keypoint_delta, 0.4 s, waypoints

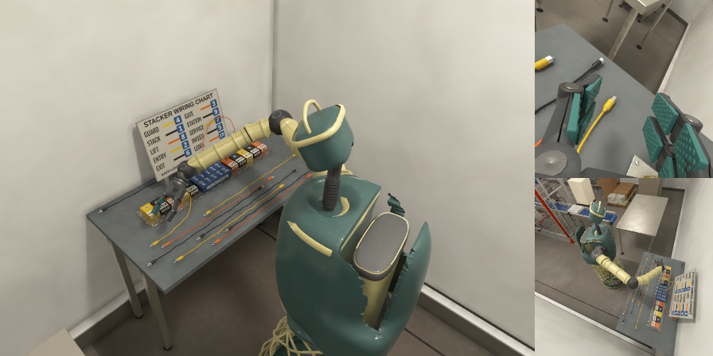R -454 1233 1252, -42 54 -73, -90 -20 38, 60. Base. Camera 2212, 1 63 78, 100 -1 0

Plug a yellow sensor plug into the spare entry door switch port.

R485569446486447473493479494 B500500500
